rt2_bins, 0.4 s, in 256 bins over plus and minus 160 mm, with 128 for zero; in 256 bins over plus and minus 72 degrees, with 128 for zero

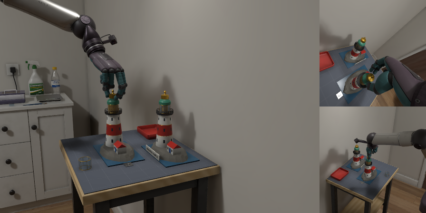R 613 36 189, -1 2 -100, 56 -83 -2, 32, tips 15 24 124, 24 70 125, 6 70 125, -10 41 66, -22 39 59. Base. Camera 470 -853 346, 31 92 -22, 95 -32 1

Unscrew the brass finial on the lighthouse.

0 128 128 128 128 128 48 194 128 132 128 128 125 128 128 124 128 128 128 128 128 128 128 128 128 128
